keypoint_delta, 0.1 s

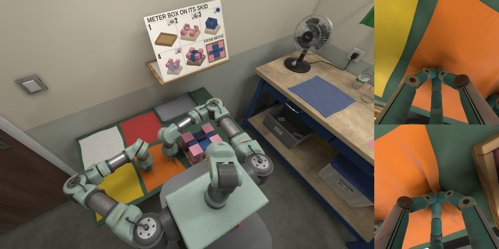R -101 977 473, 0 100 0, 86 1 -50, 0, tips 0 -7 145, 8 4 145, -7 3 145. L -229 975 400, 0 100 0, 1 0 100, 0, tips 0 5 148, 4 -4 149, -6 -3 148. Base. Camera 993, 0 81 59, 100 0 0

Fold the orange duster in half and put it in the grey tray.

R500492500478500513521501487t500522485i471484475m528485476 L500494500501500547500500454t500469478i465522466m535520467 B500500500
